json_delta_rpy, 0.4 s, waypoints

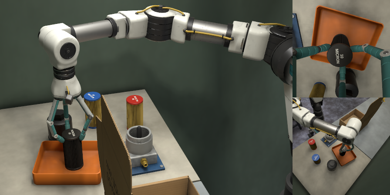R 711 -155 935, 0 0 -100, 91 -41 0, 49, tips 0 -33 198, 23 16 199, -25 18 199. Base. Camera 673 1050 1739, -14 -86 -49, -99 16 0

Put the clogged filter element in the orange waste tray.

{"arm": {"position": {"x": -0.3, "y": 0.0, "z": -0.7}, "grip": 0.29, "thumb": {"thumb_x": 0.0, "thumb_y": -1.1, "thumb_z": 0.0}, "index": {"index_x": 1.4, "index_y": 1.2, "index_z": 0.1}, "middle": {"middle_x": -1.2, "middle_y": 1.2, "middle_z": 0.2}}, "base": {"forward": -0.1, "left": 0.1, "turn_left": 0.0}}
